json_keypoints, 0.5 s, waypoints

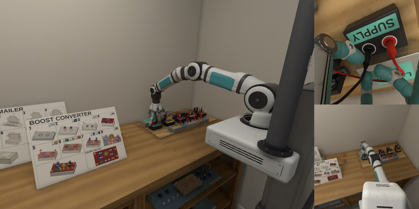R 799 -37 76, 7 -13 -99, 98 17 5, 21, tips 0 -19 133, 112 -36 130, 11 15 133, -11 15 133, -109 -36 133. Base. Camera -198 746 570, 76 -59 -28, -61 -79 4
{"arm": {"points": [789.8, -21.4, 194.2, 778.5, -40.3, 74.5, 818.7, -33.1, 76.5], "thumb": [0.0, -18.5, 132.6], "index": [111.6, -36.3, 130.3], "middle": [11.0, 15.2, 132.8], "ring": [-10.6, 14.7, 132.6], "little": [-108.7, -35.8, 132.9]}, "base": [0.0, 0.0, 0.000]}

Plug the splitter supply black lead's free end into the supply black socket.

{"arm": {"points": [791.3, -25.2, 193.5, 786.3, -42.9, 74.1, 813.8, -38.0, 75.5], "thumb": [0.0, -11.1, 132.6], "index": [113.5, -36.9, 128.4], "middle": [6.7, 9.4, 132.9], "ring": [-6.3, 8.9, 132.8], "little": [-112.6, -36.8, 128.9]}, "base": [0.0, -0.2, 0.000]}
